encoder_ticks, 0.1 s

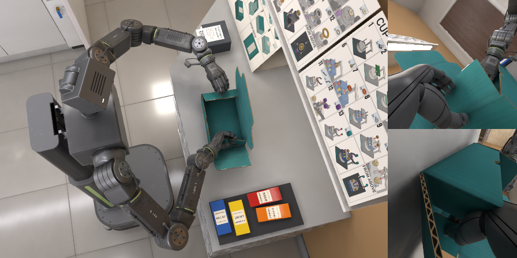R joints 31 48 -64 117 -7 -34 -12, 524 -103 42, 89 -13 -44, 15 99 1, 0, tips 14 36 103, 18 46 105, 4 44 105, -10 43 101, -23 41 92. L joints 39 47 -47 91 137 -48 -82, 517 101 112, 15 -69 -70, -15 69 -71, 45, tips 13 -11 104, 18 -70 106, 3 -67 105, -11 -68 102, -23 -70 92. Torso joints 766. Base. Camera 260 -554 1534, 8 34 -94, 97 -25 -1
2406,2593,1324,3382,1966,1659,1914,0,14,36,103,18,46,105,4,44,105,-10,43,101,-23,41,92,2486,2582,1508,3081,3604,1507,1112,45,13,-11,104,18,-70,106,3,-67,105,-11,-68,102,-23,-70,92,766,0,0,2048

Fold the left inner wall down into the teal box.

2376,2584,1342,3368,1913,1681,1928,0,19,69,82,16,26,94,4,33,99,-10,40,100,-23,42,92,2568,2603,1399,3095,3495,1537,1219,45,13,-11,104,18,-70,106,3,-68,105,-11,-68,102,-23,-70,91,765,0,0,2048
